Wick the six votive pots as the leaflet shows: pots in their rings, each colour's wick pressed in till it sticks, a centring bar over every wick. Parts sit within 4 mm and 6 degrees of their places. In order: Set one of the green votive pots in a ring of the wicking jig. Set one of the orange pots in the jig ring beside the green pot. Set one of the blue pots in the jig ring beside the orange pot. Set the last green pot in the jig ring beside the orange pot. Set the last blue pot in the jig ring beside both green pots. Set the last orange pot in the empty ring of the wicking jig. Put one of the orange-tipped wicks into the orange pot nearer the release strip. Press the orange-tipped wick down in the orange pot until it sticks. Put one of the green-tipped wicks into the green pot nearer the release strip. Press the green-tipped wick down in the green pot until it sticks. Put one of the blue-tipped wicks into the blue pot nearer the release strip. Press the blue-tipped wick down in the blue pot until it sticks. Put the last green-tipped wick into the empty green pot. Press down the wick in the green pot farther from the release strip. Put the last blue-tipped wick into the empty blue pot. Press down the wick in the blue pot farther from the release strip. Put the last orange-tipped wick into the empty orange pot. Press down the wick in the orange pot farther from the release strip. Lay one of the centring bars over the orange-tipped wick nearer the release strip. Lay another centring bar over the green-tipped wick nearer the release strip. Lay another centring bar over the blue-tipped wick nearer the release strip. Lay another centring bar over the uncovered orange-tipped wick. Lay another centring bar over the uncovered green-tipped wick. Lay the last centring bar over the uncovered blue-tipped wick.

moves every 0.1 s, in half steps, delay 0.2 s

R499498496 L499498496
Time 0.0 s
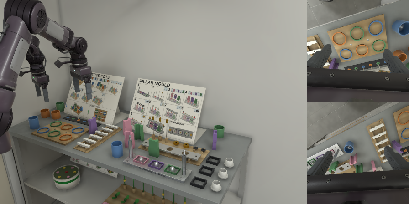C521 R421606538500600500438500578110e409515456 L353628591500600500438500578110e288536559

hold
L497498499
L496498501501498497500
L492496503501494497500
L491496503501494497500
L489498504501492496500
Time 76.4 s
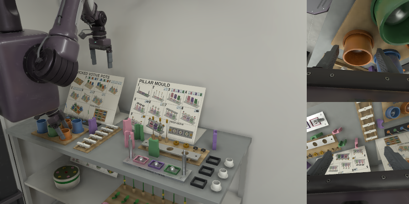C521 R437583578500600500426500567110e439493496 L378678583536593500500500600078e298561585

L500460498
L500464498
L500472498
L499484496
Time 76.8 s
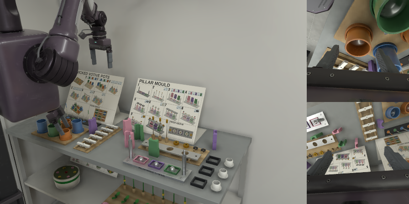C521 R437583578500600500426500567110e439493496 L378671583536593500500500600078e294559583

hold
hold
L502498498
hold
L500486498500500500460
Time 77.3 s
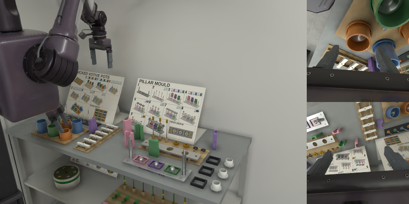C521 R437583578500600500426500567110e439493496 L378668583536593500500500600078e293557582

L500468502500500500460
L501458520500498502460
L502460548500494502500
L503472575500490502460
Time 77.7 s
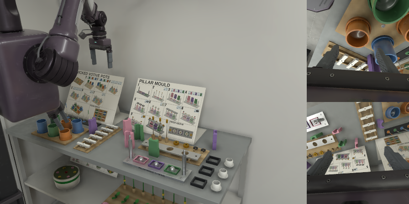C521 R437583578500600500426500567110e439493496 L378664584536593500500500600075e291556581

L503488589500488502473
L504496595500488502500
L505498597501488504500
L505498597501488504500
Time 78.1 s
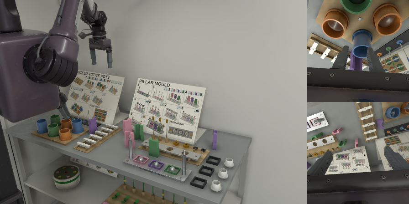C521 R437583578500600500426500567110e439493496 L379659601535594502493500600038e292556581

L504498595500486502500
L502498593500486502500
L503498589500488502500e541504527
L503498577500490502500e541502525
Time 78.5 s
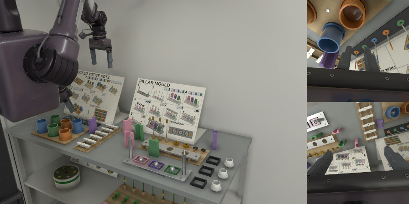C521 R437583578500600500426500567110e439493496 L380659623532594505483501599026e298558586

L503496564502492502500e539504524
L500502547500494502500
L501508528500496502500
L500510512
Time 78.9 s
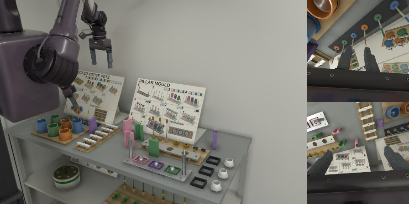C521 R437583578500600500426500567110e439493495 L380659640531595507476501597026e306558591

L500504502
hold
hold
L499512496
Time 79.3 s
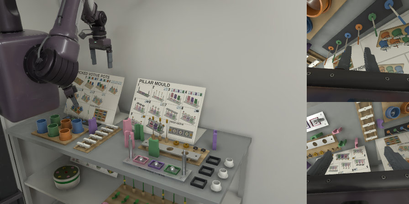C521 R437583578500600500426500567110e439493495 L380661643530595507475500597026e309559593

L499526496
L499534496
L500532498
L500526498
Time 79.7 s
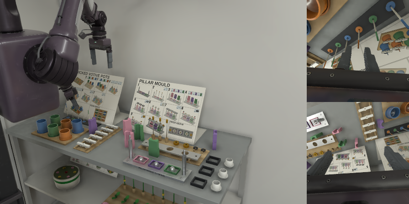C521 R437583578500600500426500567110e439493495 L380665643530595508475500597026e310560593

L501516496
L499506496
hold
hold
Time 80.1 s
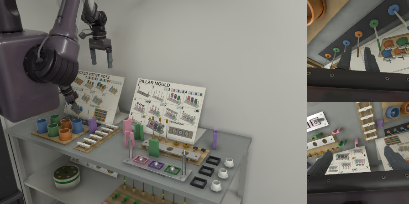C521 R437583578500600500426500567110e439493495 L380671643530595507475500597026e313563594

L500498498500500500474
hold
hold
hold
hold
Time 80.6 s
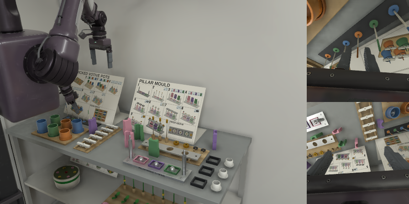C521 R437583578500600500426500567110e439493495 L380671643530595507475500597024e313563594

hold
hold
hold
L499488496
L499470494
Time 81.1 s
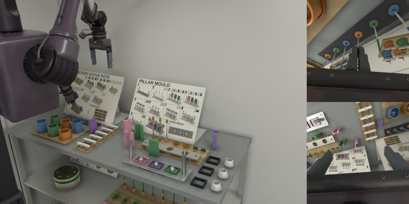C521 R437583578500600500426500567110e439493495 L380671643530595507475500597002e313563594

L498450488
L494434479
L487436460
L477452435
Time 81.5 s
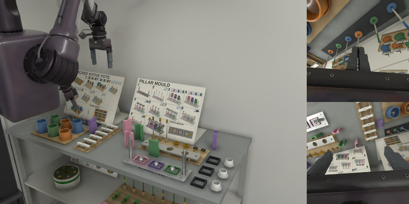C521 R437583578500600500426500567110e439493495 L380663641530595508475500597002e310561593

L472470422
L472488422500500500500
L476498429
L482500440
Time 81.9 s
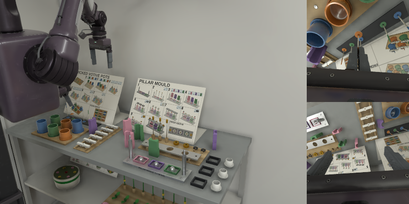C521 R436583578500600500426500567110e439493495 L375654628530595508475500597002e298557586

L486500452
L488500464
L492500477
hold
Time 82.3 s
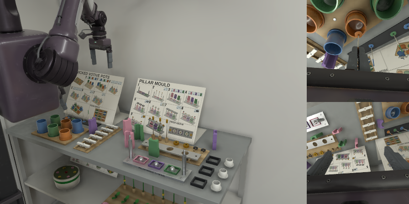C521 R437583578500600500426500567110e439493495 L371655616530595508475500597002e291555580

hold
L499498496
hold
L500500498
L498504498
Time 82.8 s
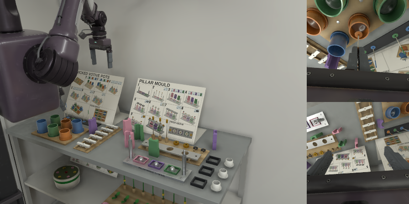C521 R437583578500600500426500567110e439493496 L370655614530595508475500597002e289554579

L497512496
L499524496
L500530498
L500534498
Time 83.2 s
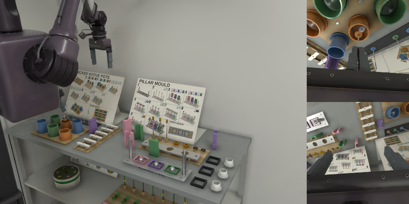C521 R437583578500600500426500567110e439493495 L370657614530595508475500597002e290554579

L500530498
L500522498
L501514496
L500508498
